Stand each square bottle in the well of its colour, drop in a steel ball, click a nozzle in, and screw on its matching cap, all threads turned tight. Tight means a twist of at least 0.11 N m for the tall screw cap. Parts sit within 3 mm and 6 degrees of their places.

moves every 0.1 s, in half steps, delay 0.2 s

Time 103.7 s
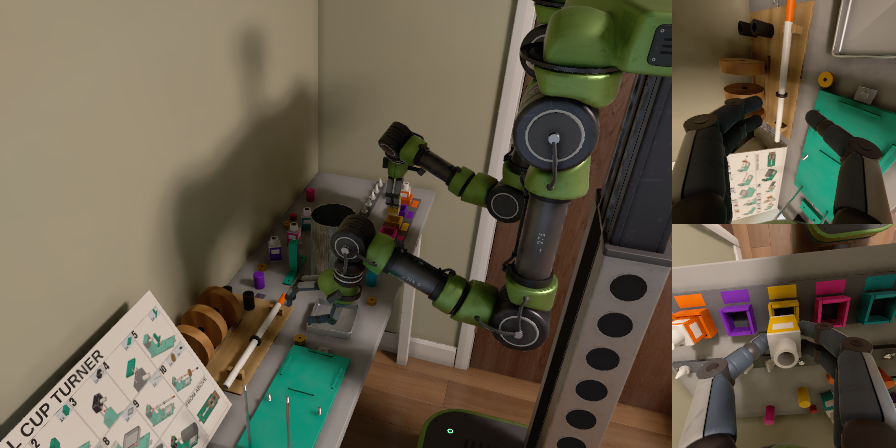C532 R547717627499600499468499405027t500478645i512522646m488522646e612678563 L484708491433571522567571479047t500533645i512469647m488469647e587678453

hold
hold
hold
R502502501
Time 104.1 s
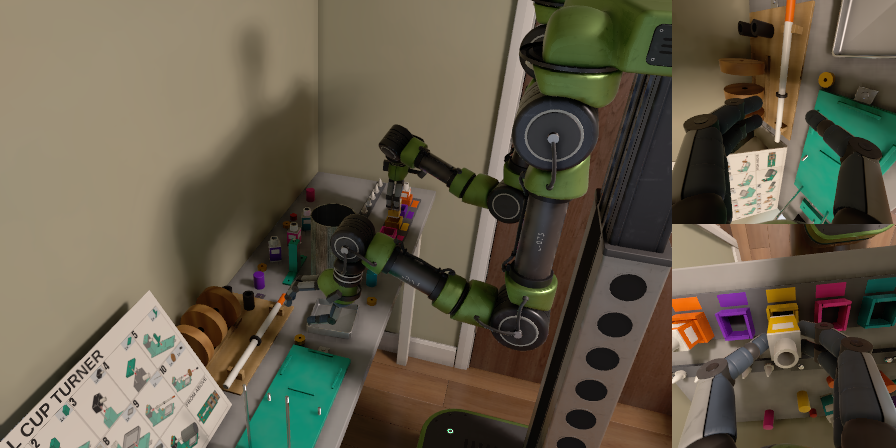C532 R547718627499600498468498405027t500478645i512522646m488522646e612678563 L484708491433571522567571479047t500533645i512469647m488469647e587678453

R502506501498500499500
R502510501496502501500
R502512501
R502512499
R502512499
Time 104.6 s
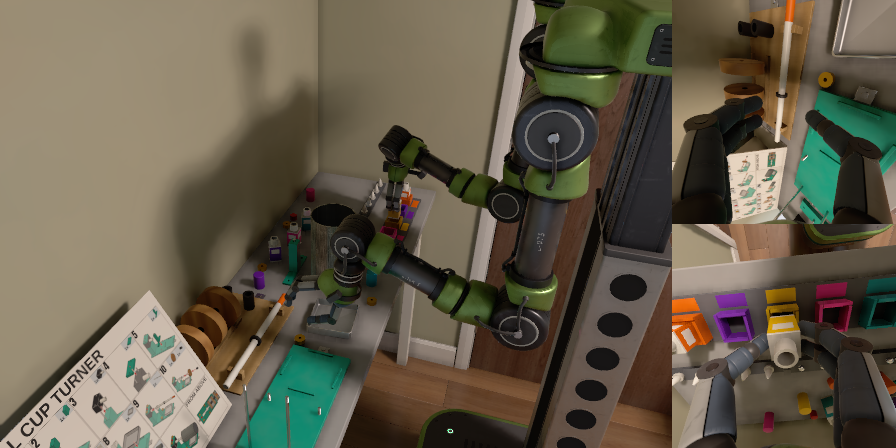C532 R547720627499600497468497405027t500478645i512522646m488522646e612678563 L484708491433571522567571479047t500533645i512469647m488469647e587678453

R502514499
R502514499
R502514499
R502512499
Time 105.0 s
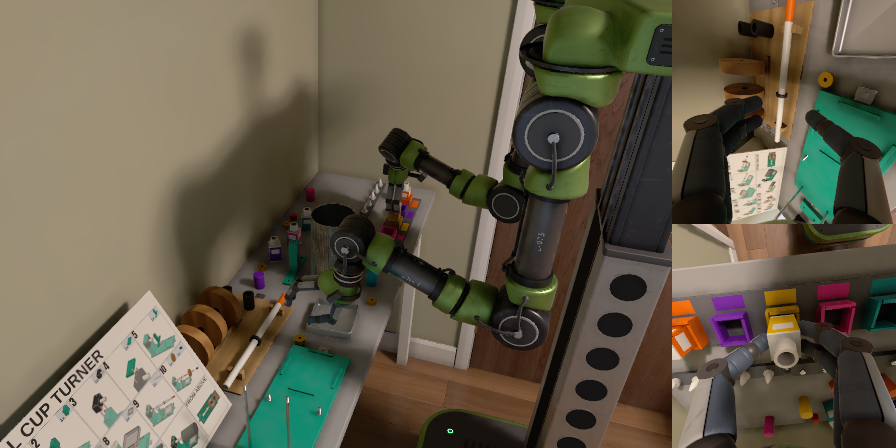C532 R548722627499600496468496405027t500478645i512522646m488522646e612678563 L484708491433571522567571479047t500533645i512469647m488469647e587678453

R502512501
R502514501
R501514498
R501514498
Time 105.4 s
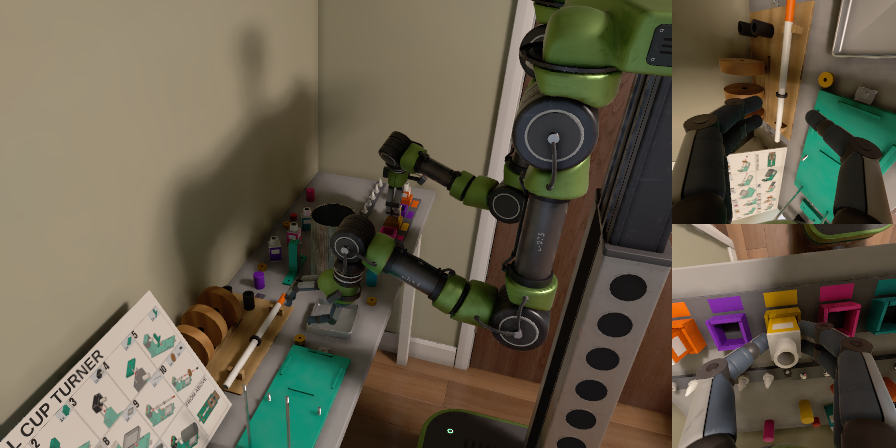C532 R548724627499600496468496405027t500478645i512522646m488522646e613678563 L484708491433571522567571479047t500533645i512469647m488469647e587678453

R501510498
hold
hold
hold
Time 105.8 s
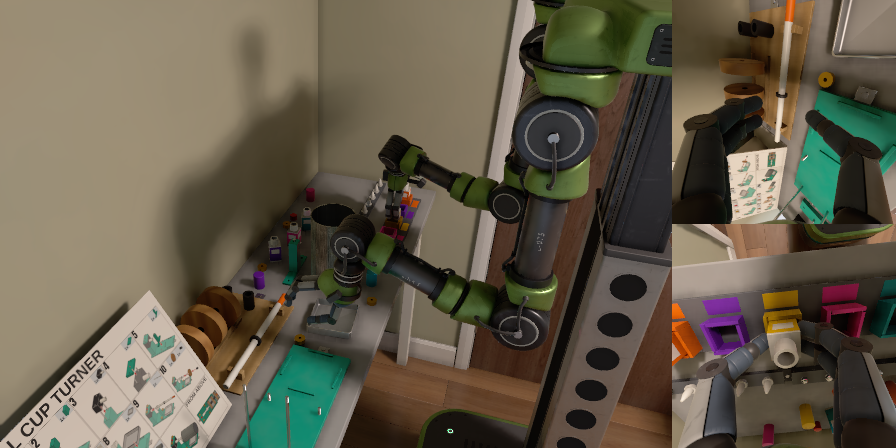C532 R547727627499600497468496405027t500478645i512522646m488522646e613678563 L484708491433571522567571479047t500533645i512469647m488469647e587678453

Rt500510497i500490497m500490497
Rt500503499i500497499m500497499
Rt500499500i500501500m500501500
Rt500498500i500502500m500502500
Rt500497500i500503500m500503500
Rt500496500i500504500m500504500
Rt500492500i500508500m500508500
hold
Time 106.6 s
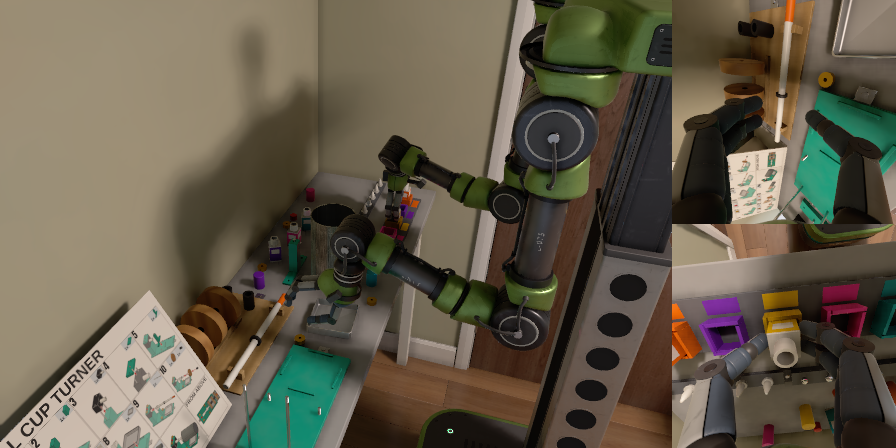C532 R547727627499600497468496405033t500475645i512525647m488525647e613678562 L484708491433571522567571479047t500533645i512469647m488469647e587678453

R502500501
hold
hold
hold
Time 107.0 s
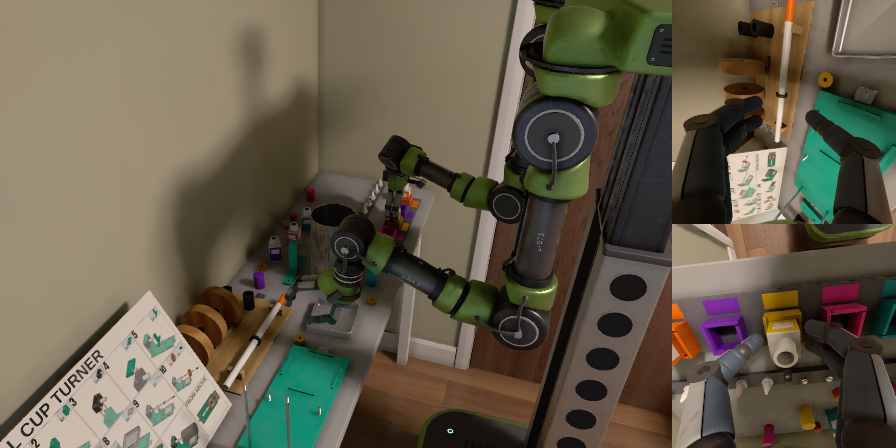C532 R547727627499600497468496405046t500468645i512531647m488531647e613678563 L484708491433571522567571479047t500533645i512469647m488469647e587678453

R502498499
R502494499
R502486499
R501468498
R498450499
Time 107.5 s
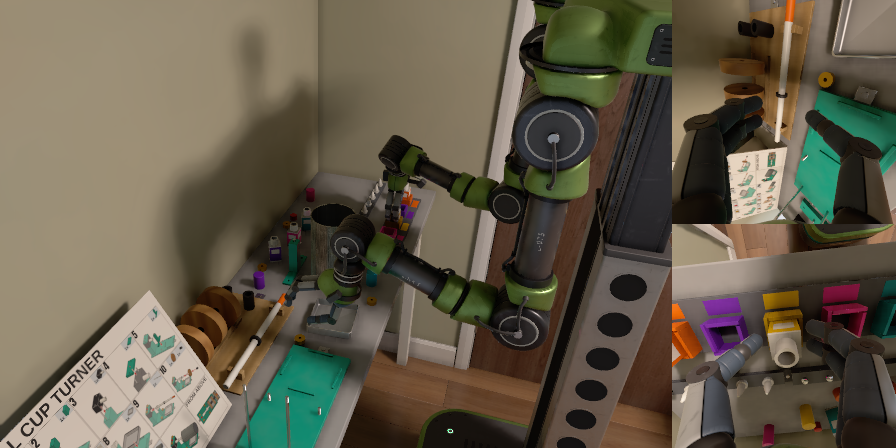C532 R548727627499600497468496405048t500467645i512532647m488532647e613678563 L484708491433571522567571479047t500533645i512469647m488469647e587678453

R485436500500498500500
R468434501500494500500
R434444499500488500500
R399456496500482500500
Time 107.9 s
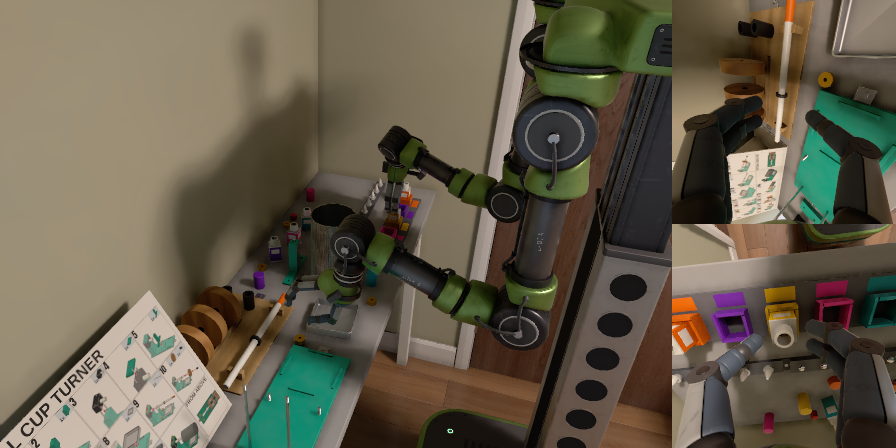C532 R546719627499600497468496405048t500467645i512532647m488532647e612678563 L484708491433571522567571479047t500533645i512469647m488469647e587678453

R373468491501476498500
R359476489500474500500
R352482486500472500500
R350484486500472500500
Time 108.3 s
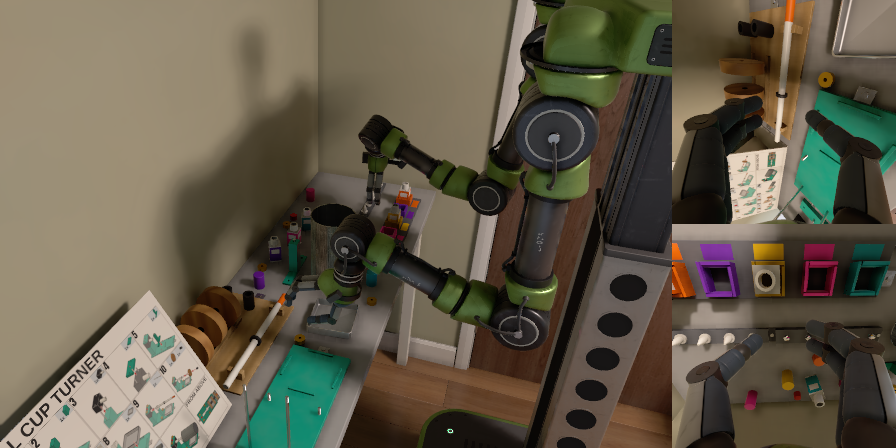C532 R526711626500600497481497402048t500467645i512532647m488532647e596675571 L484708491433571522567571479047t500533645i512469647m488469647e587678453

R350486486502472501500
R353490487501474502500
R362498485501476502500
R379506486501478502500
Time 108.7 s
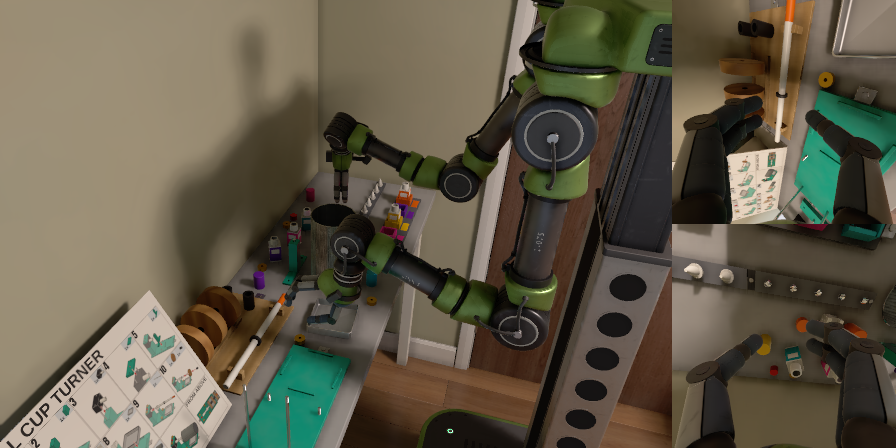C532 R500709624501600497497497400048t500467645i512532647m488532647e578668576 L484708491433571522567571479047t500533645i512469647m488469647e588678453

R409518489501482502500
R444526493499488502500
R472526496
R490518499
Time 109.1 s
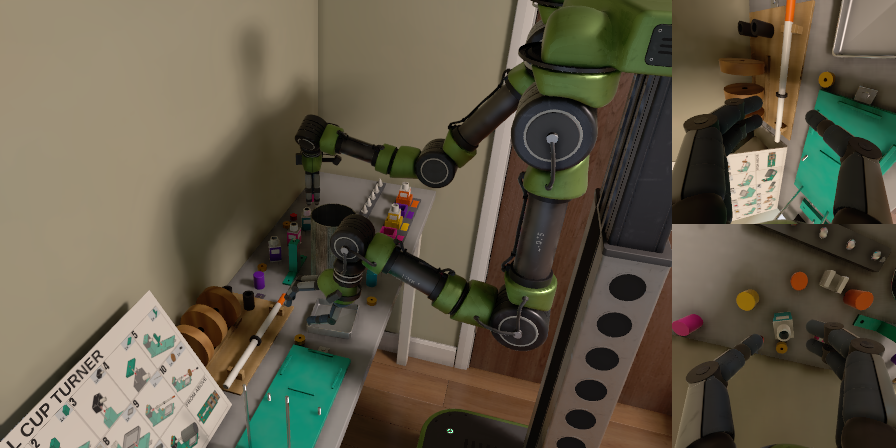C532 R483711623501600498507498400048t500467645i512532647m488532647e567661578 L483708491433571522567571479047t500533645i512469647m488469647e588678453

hold
hold
hold
hold
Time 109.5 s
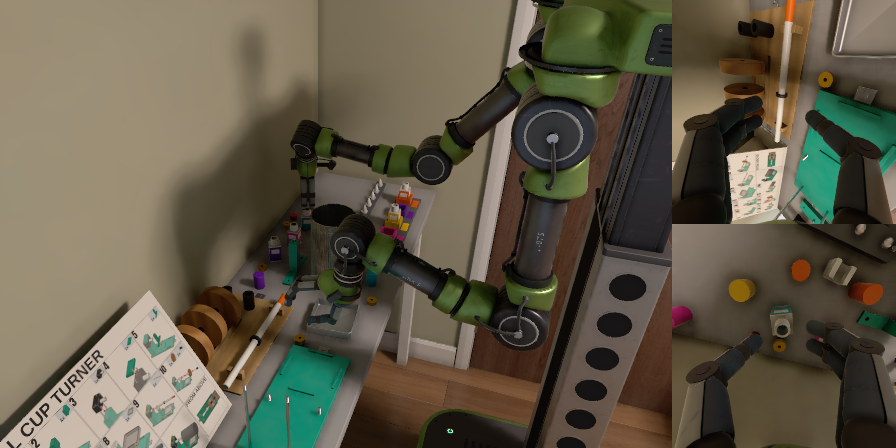C532 R481714623501600497509497400048t500467645i512532647m488532647e564659578 L484708491433571522567571479047t500533645i512469647m488469647e588678453

R502504499
R502514501
R502534501501502502500
R501552502
R501562502
R502562501
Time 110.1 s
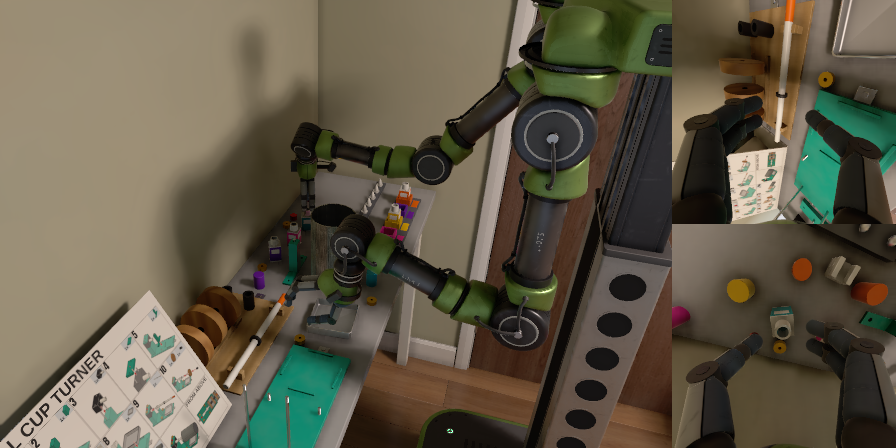C532 R481717623500600497509497400048t500467645i512532647m488532647e564659578 L484708491433571522567571479047t500533645i512469647m488469647e588678453

R502546501
R502528499
hold
hold
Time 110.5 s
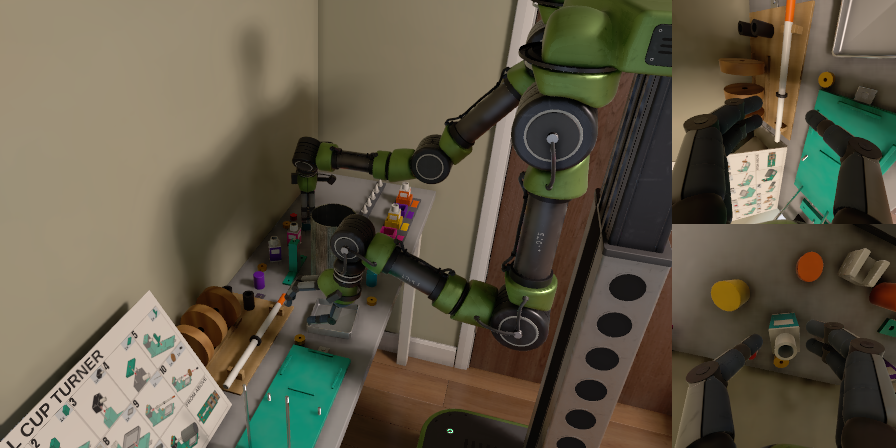C532 R481728623500600498508498400048t500467645i512532647m488532647e563659578 L484708491433571522567571479047t500533645i512469647m488469647e588678453

hold
hold
R501498498t500504500i500495500m500495500
hold
Rt500504500i500495500m500495500
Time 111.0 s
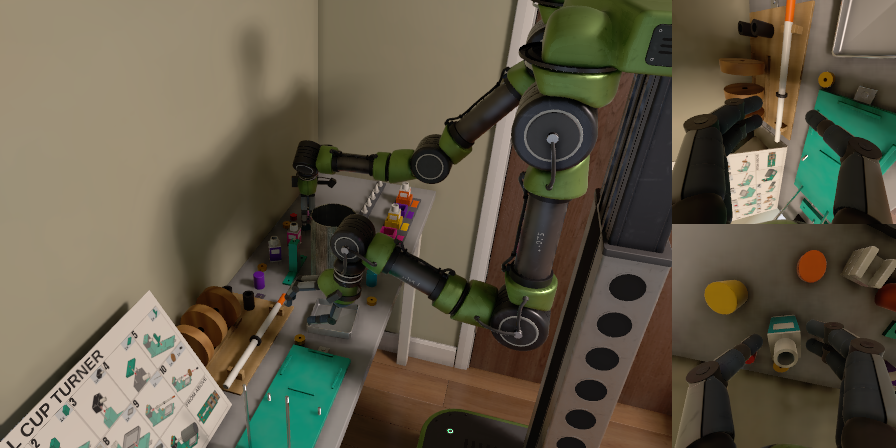C532 R481729623500600498508498400048t500467645i512532647m488532647e563659578 L484708491433571522567571479047t500533645i512469647m488469647e588678453

Rt500504500i500495500m500495500
Rt500504500i500495500m500495500
Rt500504500i500495500m500495500
Rt500504500i500495500m500495500
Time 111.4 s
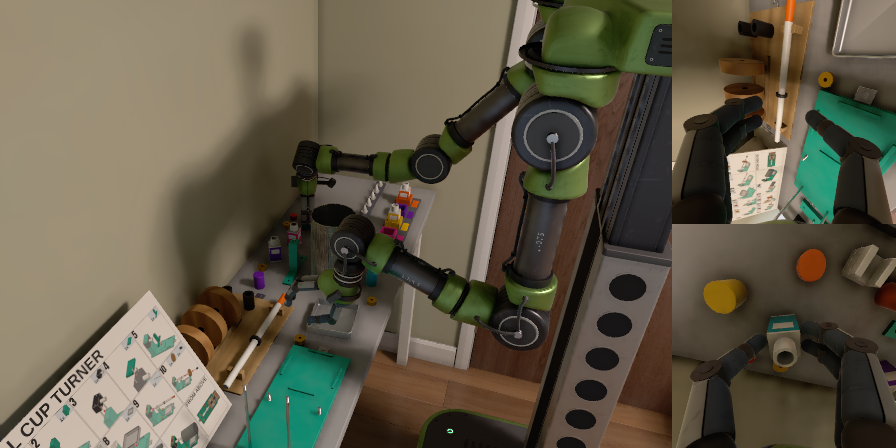C532 R481729623500600498508498400036t500473645i512526647m488526647e563659578 L484708491433571522567571479047t500533645i512469647m488469647e588678453

R501496498t500504500i500495500m500495500
R501492498t500499500i500498500m500498500
R502486499t500505499i500496499m500496499
R507472496501502498500t500511496i500492497m500492497
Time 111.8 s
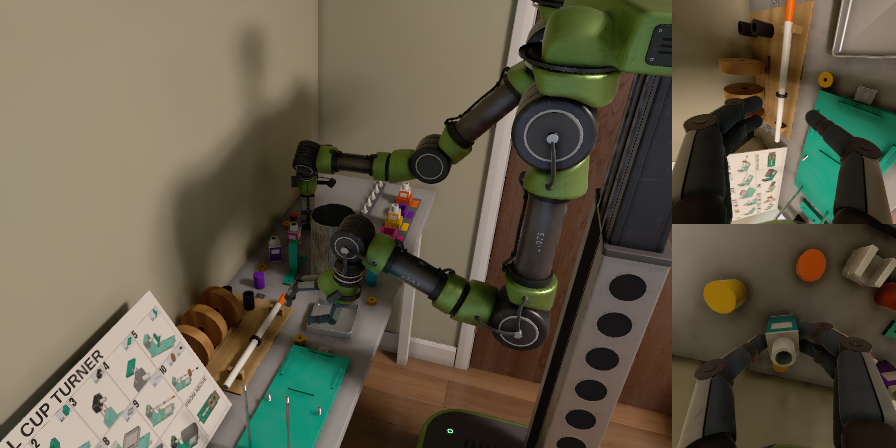C532 R481729623500600498508498400030t500475646i512522647m488522647e563659578 L484708491433571522567571479047t500533645i512469647m488469647e588678453

R517458491501504498500t500516494i500489496m500489496
R541450477501508498500t500515495
R568452462500514500500i500488496m500488496
R598458446500520500500
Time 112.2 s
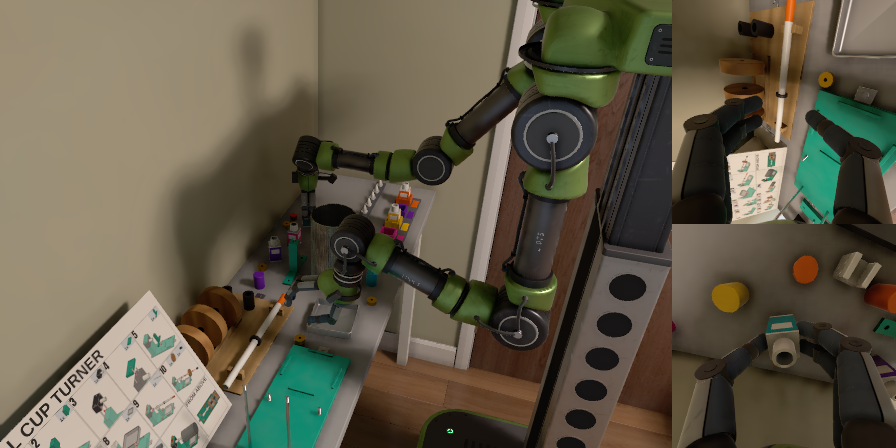C532 R482724622500600498507498400027t500477644i512521647m488521647e564660578 L483708491433571522567571479047t500533645i512469647m488469647e588678453

R618462434500526500500
R631470427500528500500
R636476422498528499500
R637482420498528499500
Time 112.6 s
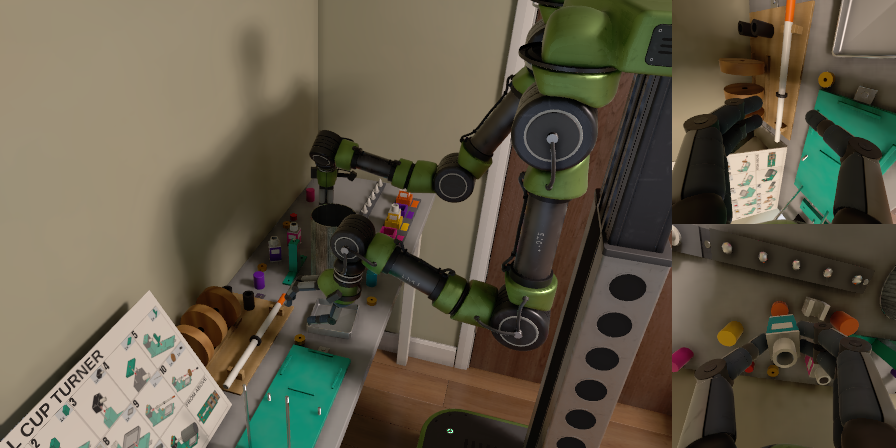C532 R501716611499600499493498400027t500477644i512521647m488521647e582671570 L484708491433571522567571479047t500533645i512469647m488469647e588678453

R635486422499528498500
R627492426501526498500
R614502434501524498500
R586516451499518498500
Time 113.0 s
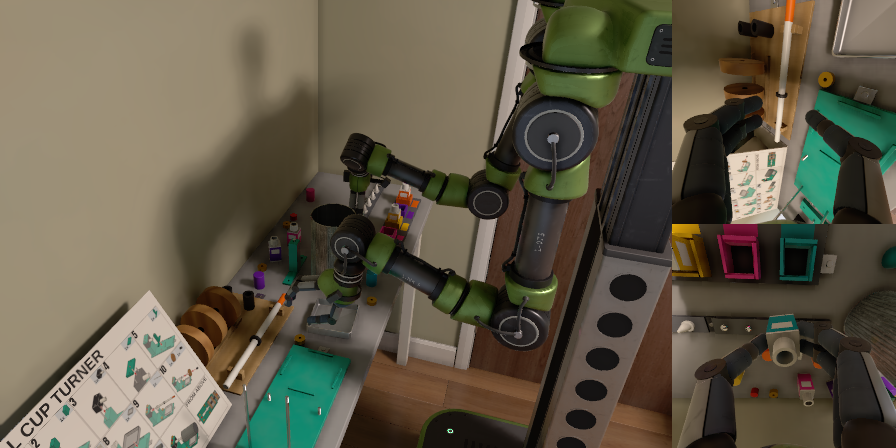C532 R521714600499600498479498402027t500477644i512521647m488521647e597676564 L484708491433571522567571479047t500533645i512469647m488469647e588678453

R558528467499512498500
R531528482
R513522491
hold
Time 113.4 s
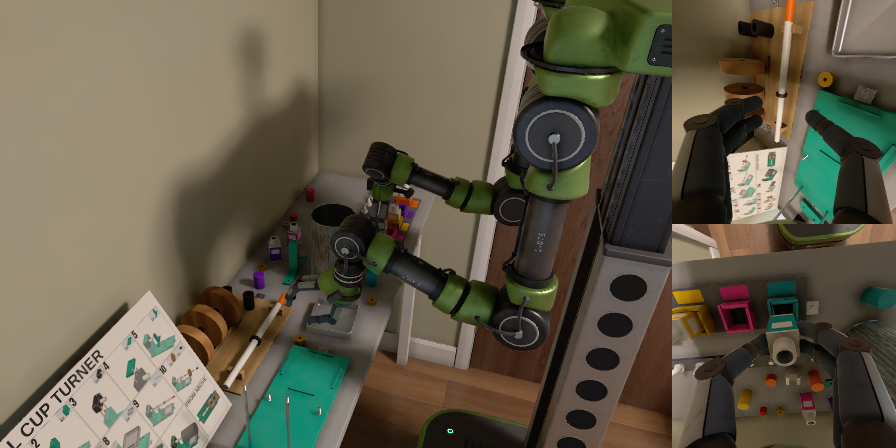C532 R534716592499600498469498405027t500477644i512521647m488521647e612678561 L484708491433571522567571479047t500533645i512469647m488469647e587678453

hold
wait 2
R502502501
R502506501498502501500
R502510501
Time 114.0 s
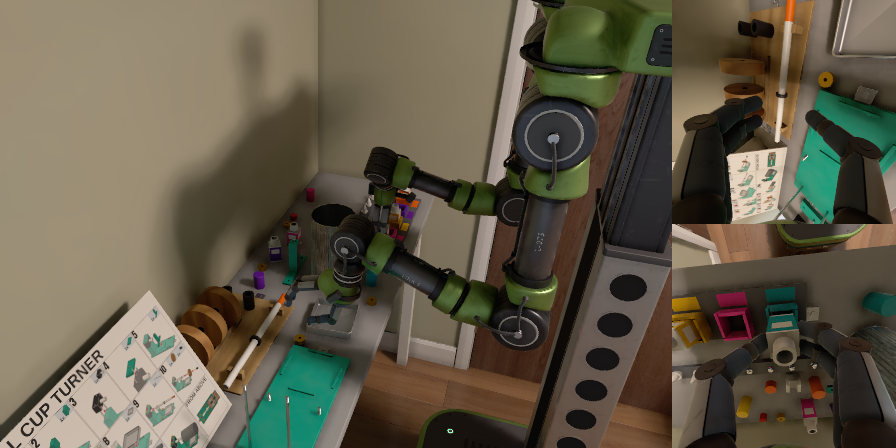C532 R535719591500600498468498405027t500477644i512521647m488521647e613678560 L484708491433571522567571479047t500533645i512469647m488469647e587678453

R502512501496502501500
R502512501
R502512501498500501500
R502512499
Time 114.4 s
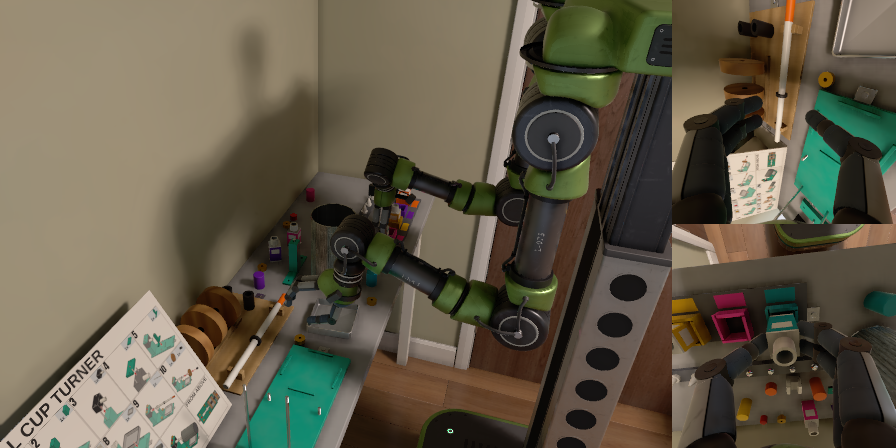C532 R535720591499600497468497405027t500477644i512521647m488521647e613678560 L484708491433571522567571479047t500533645i512469647m488469647e587678453

R502514499
R502514499
R500512500
R502512501
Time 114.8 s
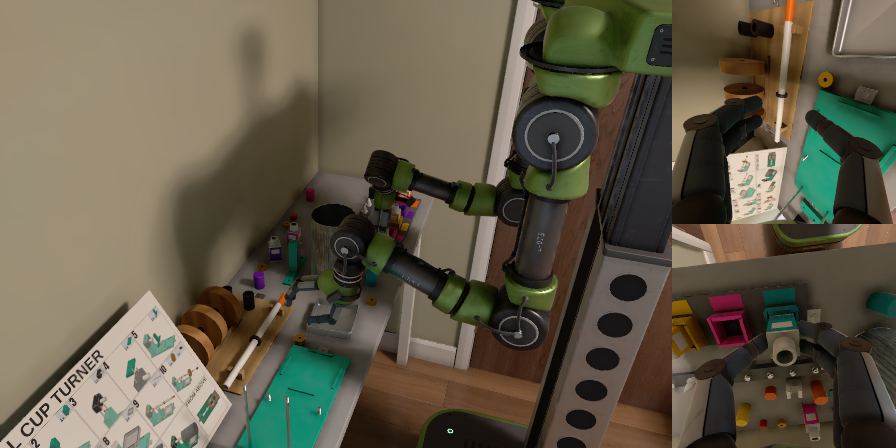C532 R535722591499600496467495406027t500477644i512521647m488521647e614678560 L484708491433571522567571479047t500533645i512469647m488469647e587678453

R502512501
R502514499
R502512499
R501510498
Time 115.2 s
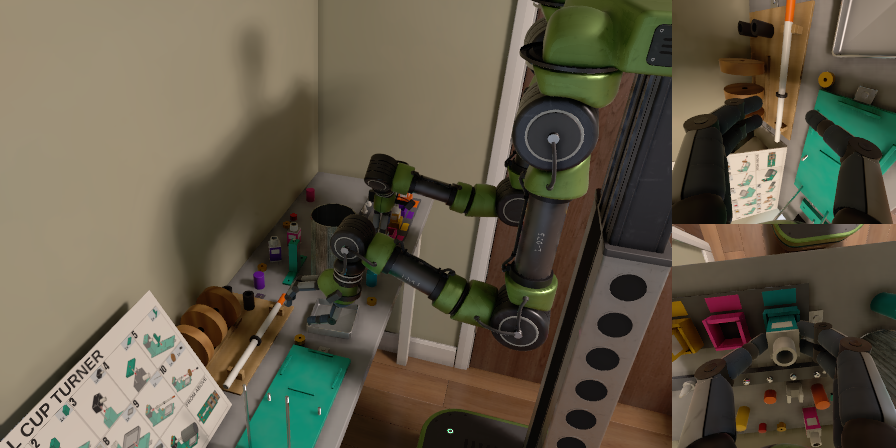C532 R535725591499600496468495406027t500477644i512521647m488521647e614678560 L484708491433571522567571479047t500533645i512469647m488469647e587678453

hold
hold
hold
Rt500507498i500494498m500494498
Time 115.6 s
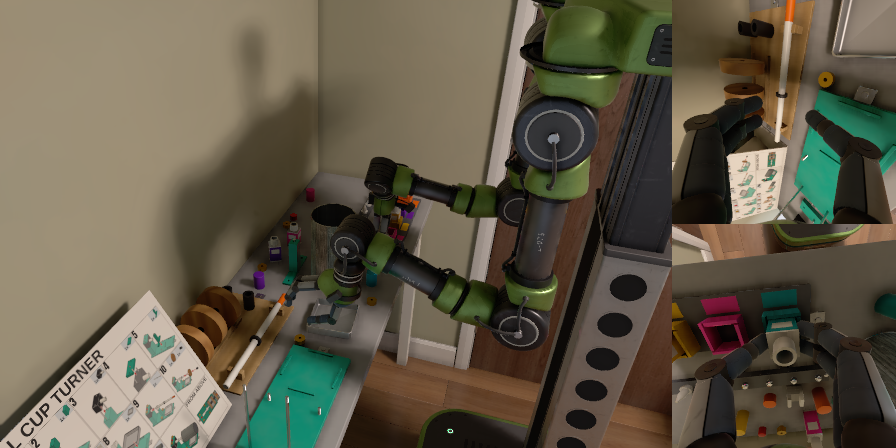C532 R535727591499600496468496406027t500477644i512521647m488521646e614678560 L484708491433571522567571479047t500533645i512469647m488469647e587678453

Rt500501500i500500501m500500501
Rt500498500i500501500m500501500
Rt500497500i500503500m500503500
Rt500496500i500504499m500504499
R502500501t500492501i500509500m500509500
hold
Ri500506500
hold
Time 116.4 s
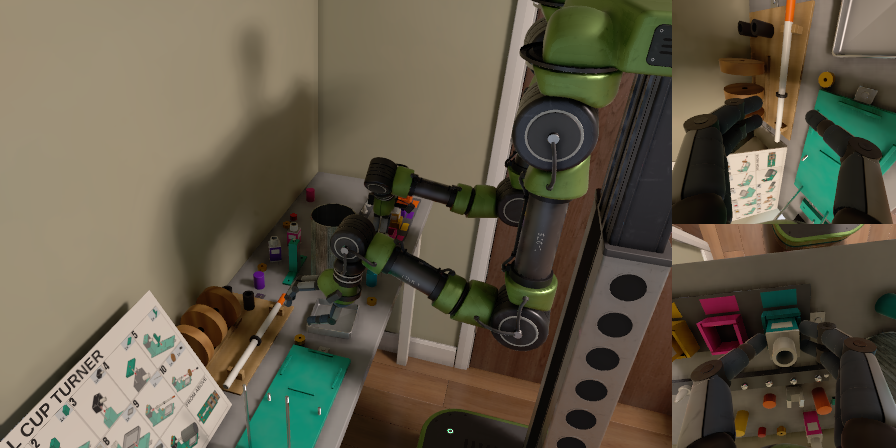C532 R535727591499600496468496406041t500470645i512528647m488528647e614678560 L483708491433571522567571479047t500533645i512469647m488469647e587678453

hold
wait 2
R502496499
R502492499
R502478499
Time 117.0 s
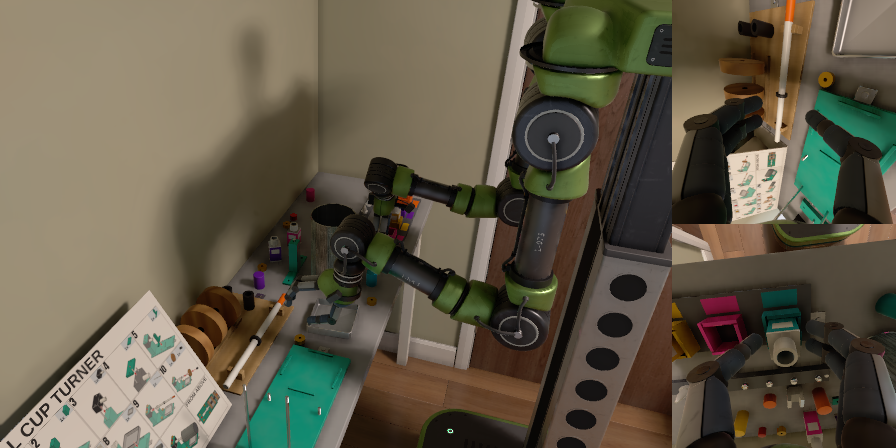C532 R535727591499600496468496406048t500467646i512532647m488531647e614678560 L484708491433571522567571479047t500533645i512469647m488469647e587678453

R502460501
R493444502
R480436504502500501500
R453438509502498501500
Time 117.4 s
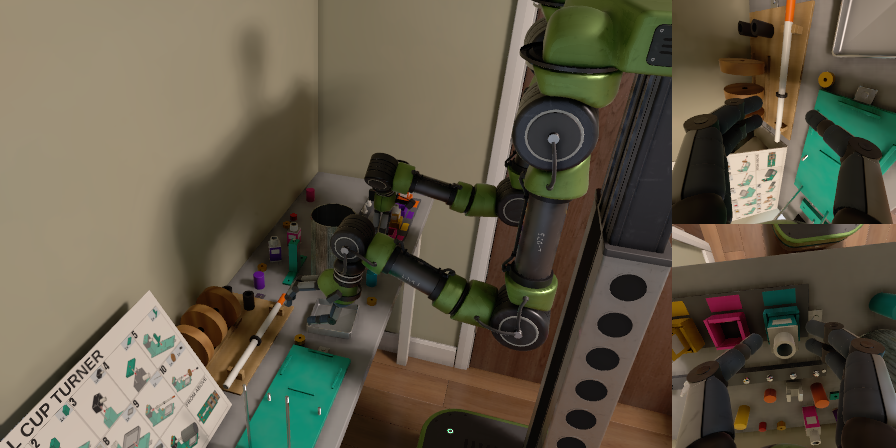C532 R535723591499600496468495406048t500467646i512532647m488531647e614678560 L484708491433571522567571479047t500533645i512469647m488469647e587678453

R419448513501498502500
R388458516500498500500
R366468520
R358474522501500498500
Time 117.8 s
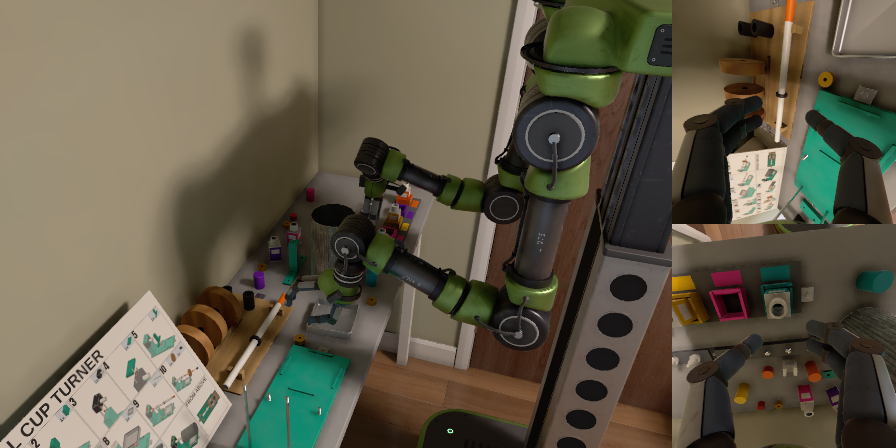C532 R526713593498600496468496405048t500467646i512532647m488531647e606677562 L484708491432571522567571479047t500533645i512469647m488469647e587678453

R354478520501500496500
R354484520
R356488521500498500500
R366496520501496502500
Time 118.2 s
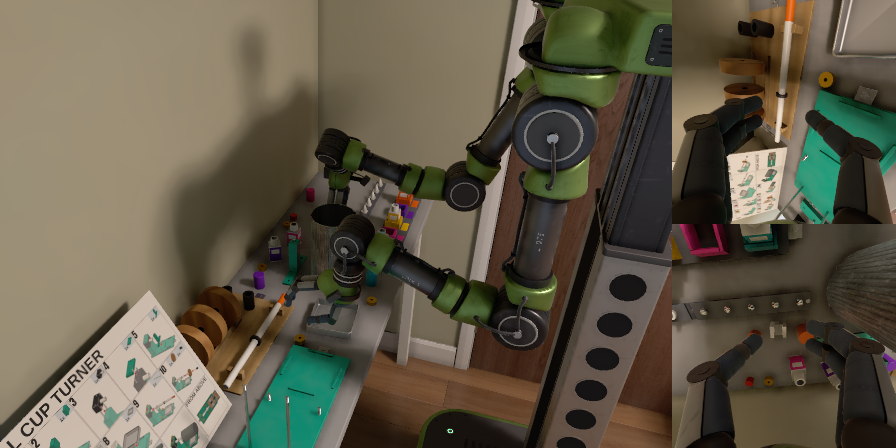C532 R501709597501600497468497405048t500467646i512532647m488531647e582671566 L483708491433571522567571479047t500533645i512469647m488469647e587678453

R383504519501496504500
R410516514501496504500
R440526511
R467528505501498504500
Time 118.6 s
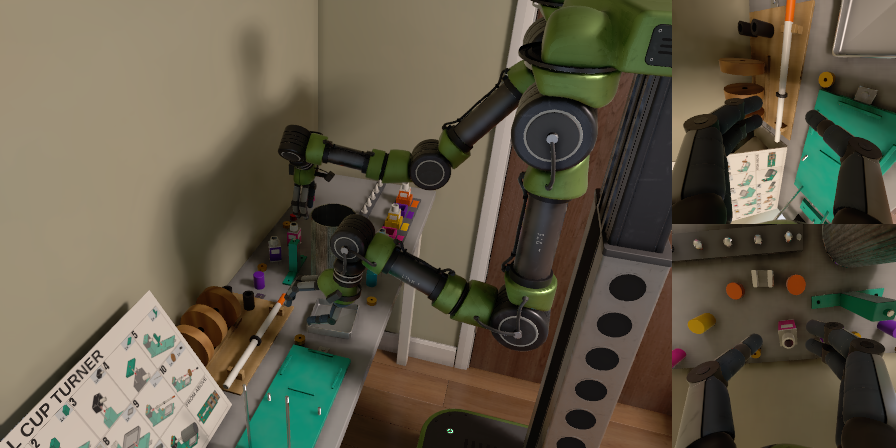C532 R477709601500600497471497404048t500467646i512532647m488531647e557656570 L483708491433571522567571479047t500533645i512469647m488469647e588678453

R487522502
R498514501
R502506501
hold
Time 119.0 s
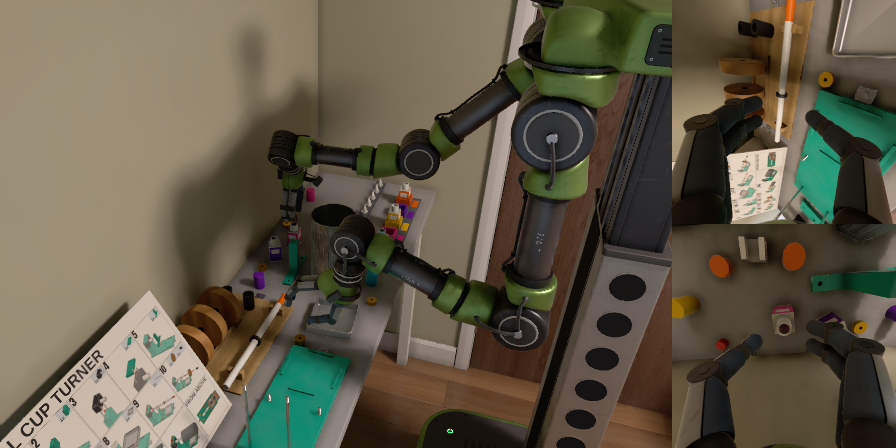C532 R472714601499600497472497404048t500467646i512532647m488531647e553652571 L484708491433571522567571479047t500533645i512469647m488469647e588678453

hold
hold
R502504499
R502514499
R501534498
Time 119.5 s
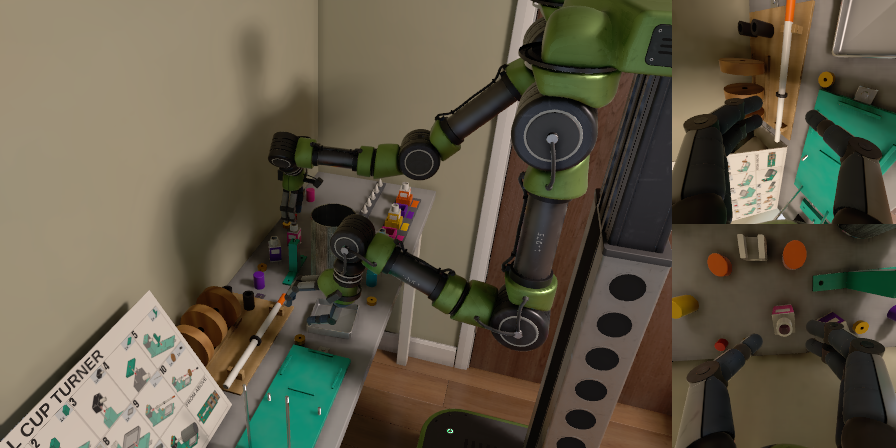C532 R472714601499600497471497404048t500467646i512532647m488531647e553652571 L484708491433571522567571479047t500533645i512469647m488469647e588678453

R501554498501498498500
R501564498
R502562501
R502546501
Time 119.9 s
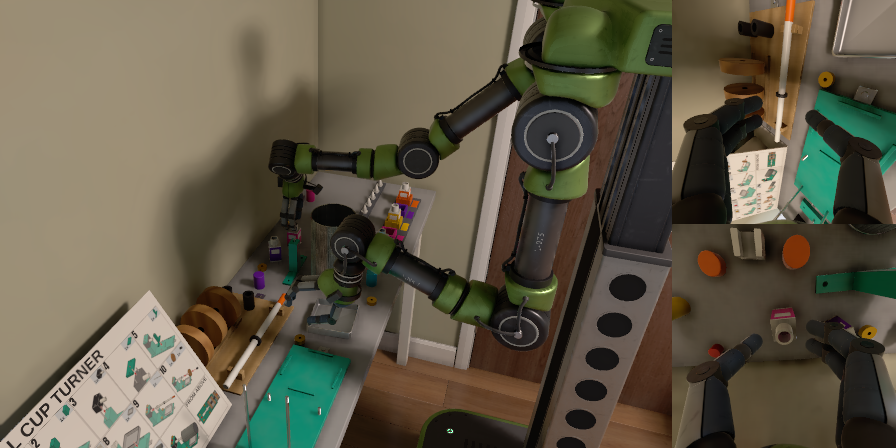C532 R472721601499600497472497404048t500467646i512532647m488531647e552651571 L484708491433571522567571479047t500533645i512469647m488469647e588678453

R504528501
R502512501
hold
hold
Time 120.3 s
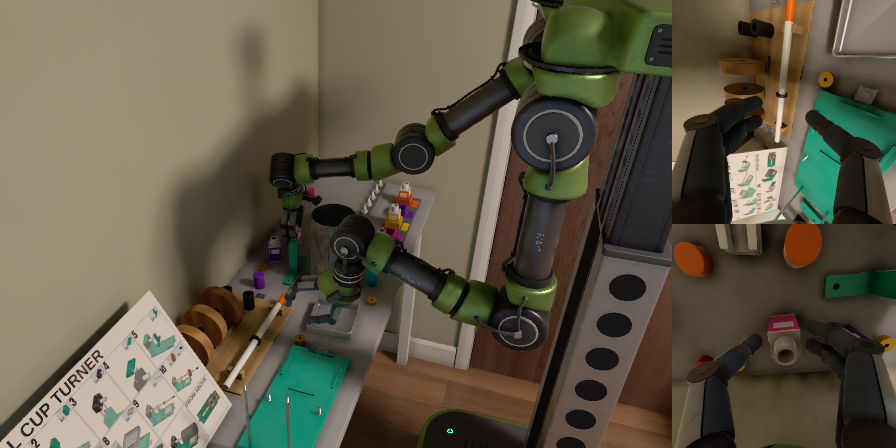C532 R472729601500600497472497404048t500467646i512532647m488531647e550649571 L483708491433571522567571479047t500533645i512469647m488469647e588678453

R502498499
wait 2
Rt500505500i500495500m500495500
R502496499501500502500
Rt500505500i500495500m500495500
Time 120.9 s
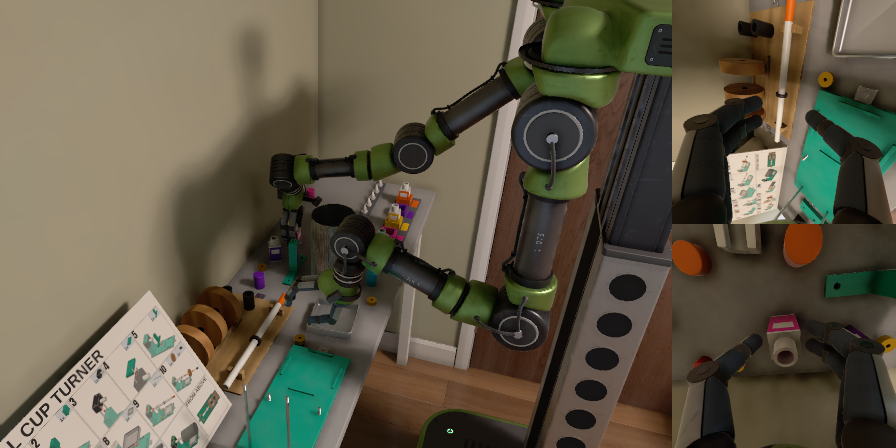C532 R472729601500600497472497404046t500468646i512531647m488531647e549648571 L484708491433571522567571479047t500533645i512469647m488469647e588678453

Rt500505500i500495500m500495500
R502498499500500500500t500505500i500495500m500495500
R502498499t500505500i500495500m500495500
Rt500505500i500495500m500495500
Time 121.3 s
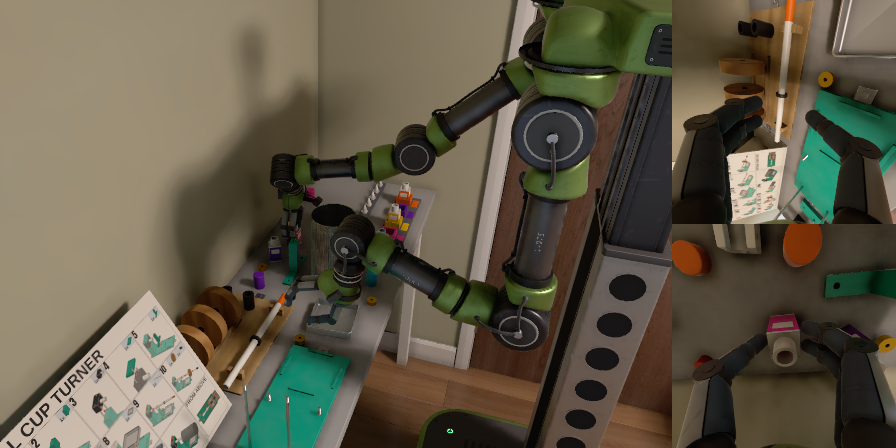C532 R472729601499600498472498404035t500474646i512526647m488525647e550649571 L484708491433571522567571479047t500533645i512469647m488469647e588678453

Rt500501500i500495500m500498500
R502494501t500504499i500498499m500497499
R502488501t500510497i500494498m500493498
R506474500t500516494i500490496m500489496
R512460502t500516494i500489496m500488496
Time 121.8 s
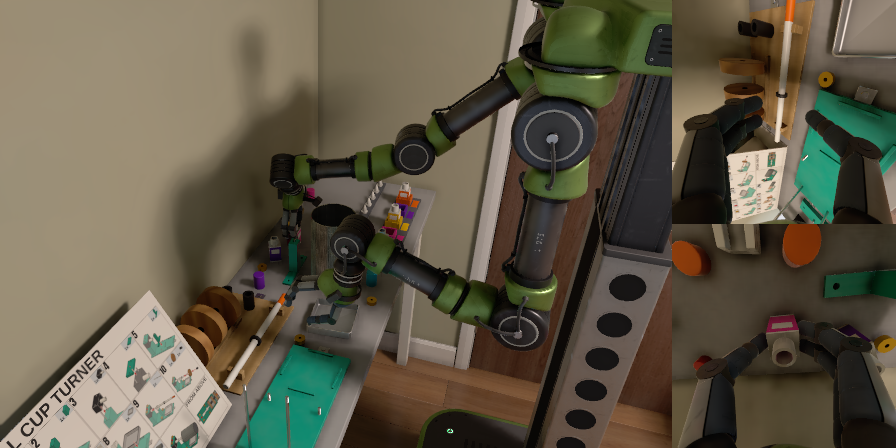C532 R472728601499600498472498404029t500476646i512522647m488522647e550649571 L484708491433571522567571479047t500533645i512469647m488469647e588678453

R530452503501502498500i500488496m500487496
R553450506
R579450509
R599454511500502500500
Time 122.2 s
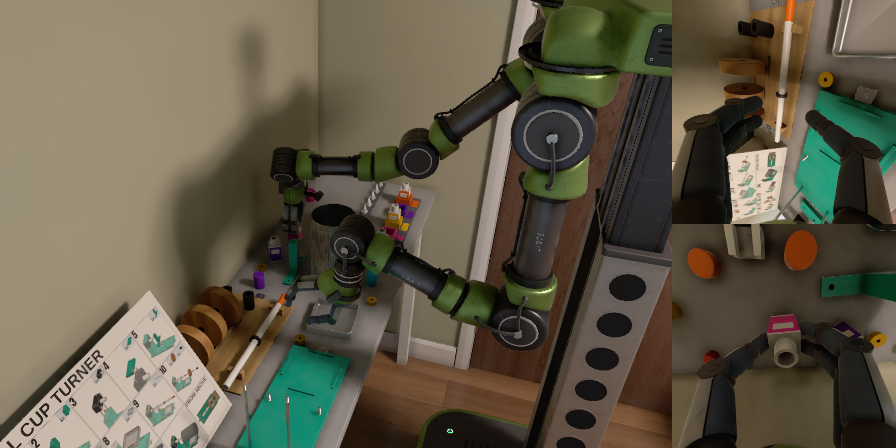C532 R475722602499600498472498404027t500478645i512522646m488522647e556655571 L483708491433571522567571479047t500533645i512469647m488469647e588678453

R621462514
R637470517500502500500
R652478517500502500500
R658486517500502500500
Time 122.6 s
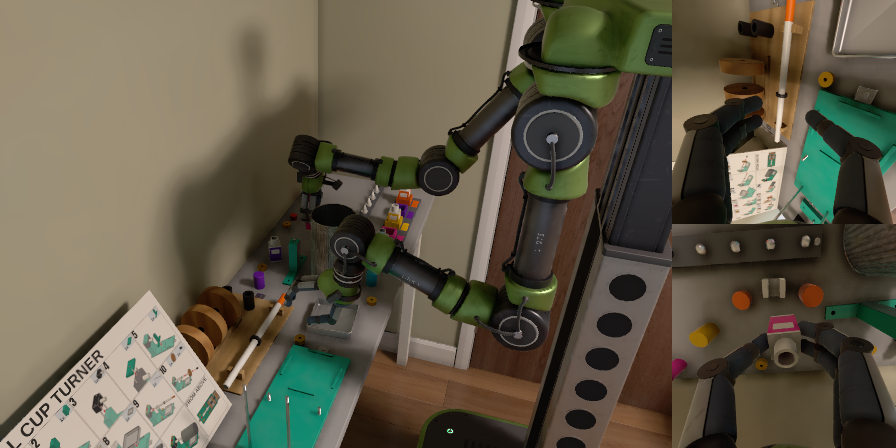C532 R488715603499600498471498404027t500478645i512522646m488522647e569664570 L484708491433571522567571479047t500533645i512469647m488469647e588678453

R660492517
R658498517501502498500
R648504516501504498500
R632512513
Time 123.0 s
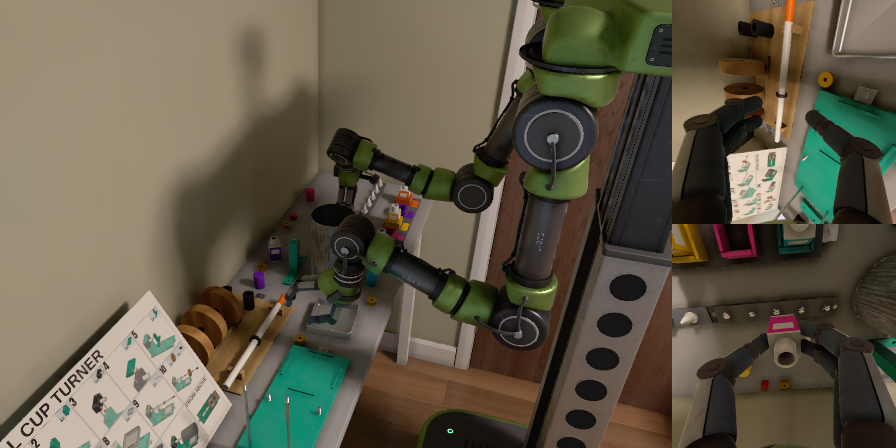C532 R518712607498600498470498405027t500478645i512522646m488522647e597676566 L484708491433571522567571479047t500533645i512469647m488469647e588678453

R600524509
R567532506
R535530502
R516520501
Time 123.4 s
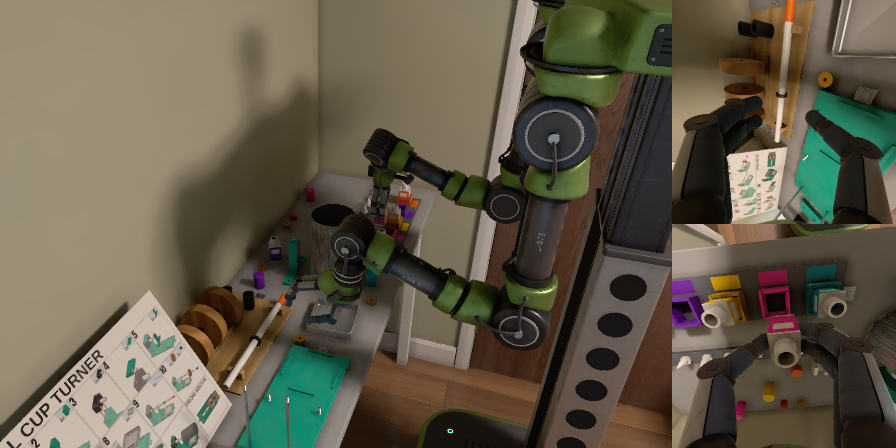C532 R538715609499600498468498405027t500478645i512522646m488522647e613678561 L484708491433571522567571479047t500533645i512469647m488469647e587678453

R506510500
R502504499
hold
hold
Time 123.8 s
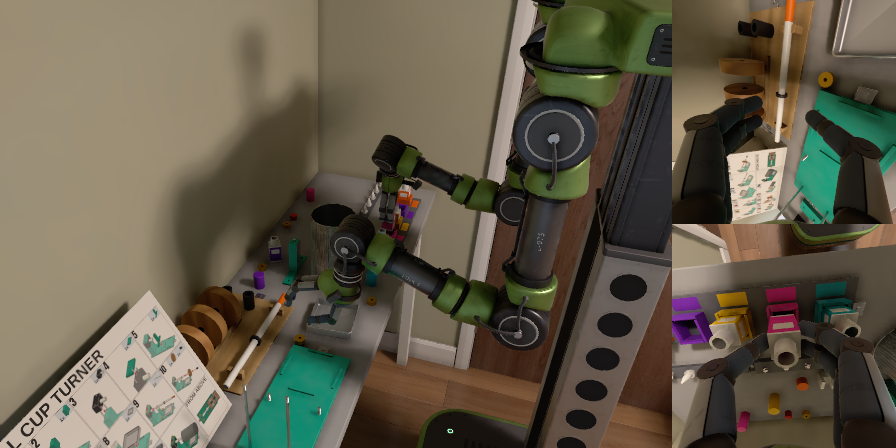C532 R541719609499600498468498405027t500478645i512522646m488522647e615678561 L483708491433571522567571479047t500533645i512469647m488469647e587678453

hold
R502500501
R502506501498500501500
R502510501495500503500
R502512499494498505500
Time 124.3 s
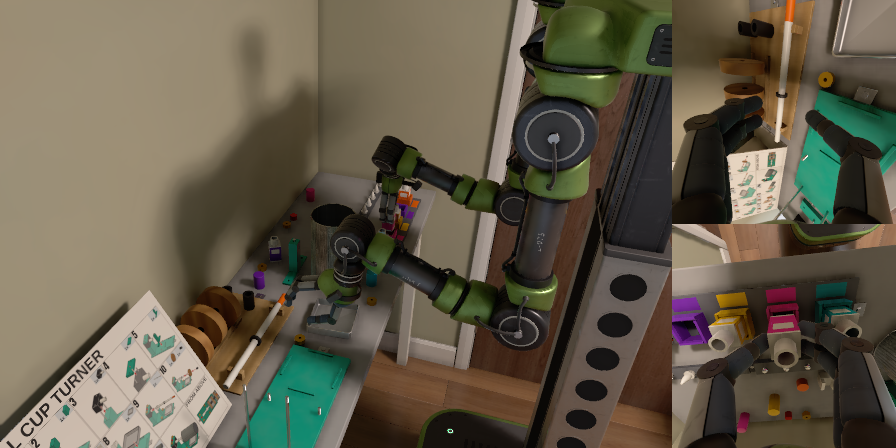C532 R541719609499600498468498405027t500478645i512522646m488522647e615678561 L484708491433571522567571479047t500533645i512469647m488469647e587678453

R502512499
R502512499
R502512499
R500512500
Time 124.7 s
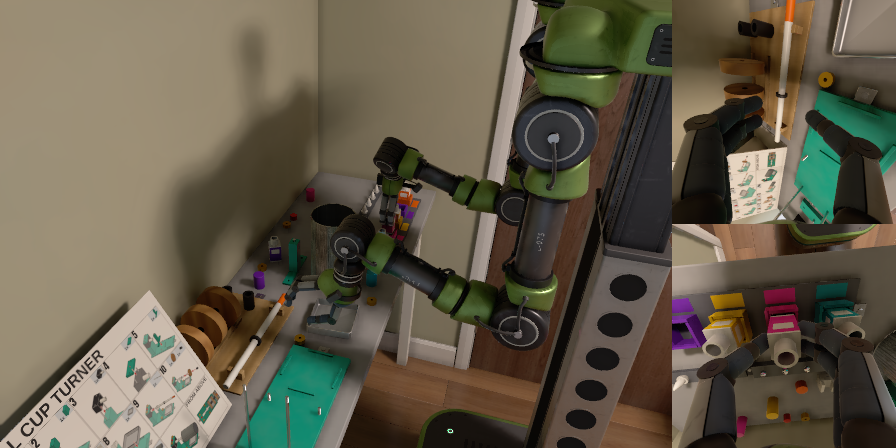C532 R541722609497600495469495405027t500478645i512522646m488522647e616678560 L484708491433571522567571479047t500533645i512469647m488469647e587678453

R500512500
R500512500
R502512499
R502512499498500499500
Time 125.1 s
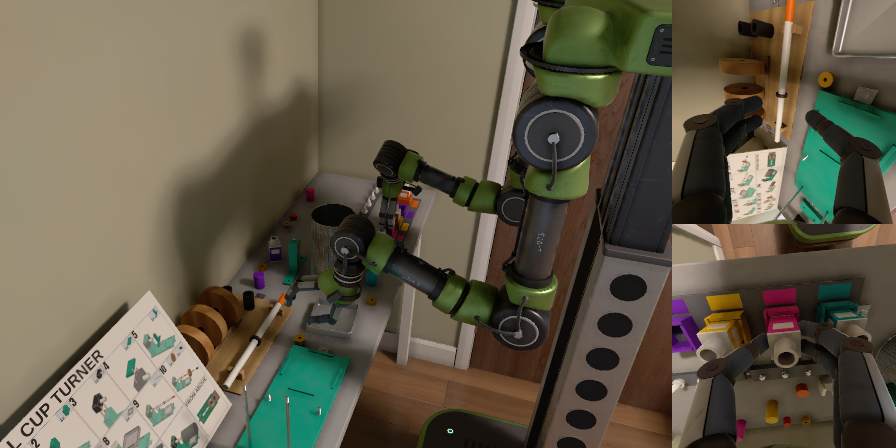C532 R541724609497600496469495405027t500478645i512522646m488522647e616678560 L484708491433571522567571479047t500533645i512469647m488469647e587678453

R502512499
R502512501
R502510501
hold
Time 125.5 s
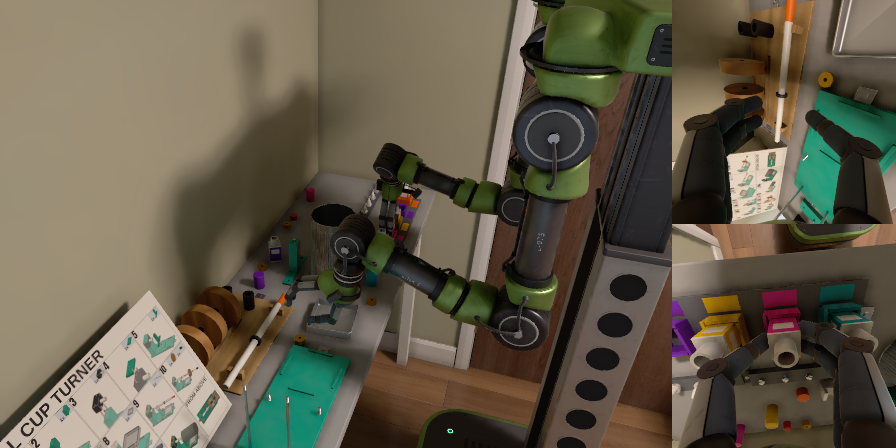C532 R541726609497600495469494405027t500478645i512522646m488522647e616678560 L484708491433571522567571479047t500533645i512469647m488469647e587678453

R501502498
hold
hold
hold
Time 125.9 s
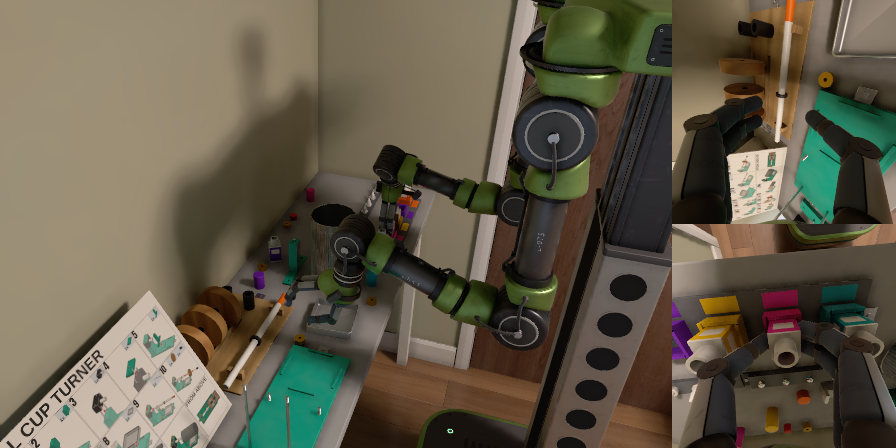C532 R541727609497600495469494405027t500478645i512522646m488522647e616678560 L484708491433571522567571479047t500533645i512469647m488469647e587678453

Rt500507498i500493498m500493498
Rt500499500i500499500m500499500
Rt500499500i500502500m500502500
Rt500498500i500503500m500503500
Rt500497500i500504500m500504500
Rt500492500i500508500m500508500
Rt500492500
hold
